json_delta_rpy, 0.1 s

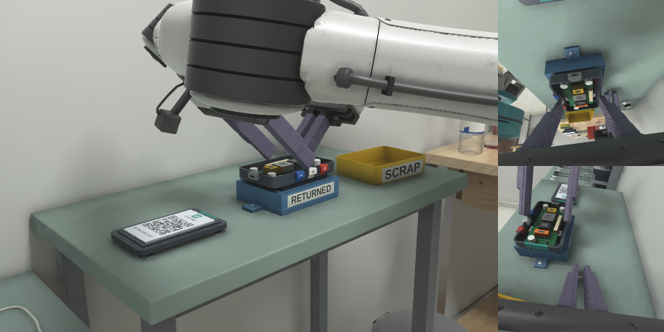R 533 -43 20, 19 68 -70, 96 -27 0, 11. L 477 67 73, -19 -69 -69, 96 -27 0, 73. Base. Camera 97 722 257, 55 -80 -26, -83 -56 -3

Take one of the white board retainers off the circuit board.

{"right": {"grip": 0.19}}
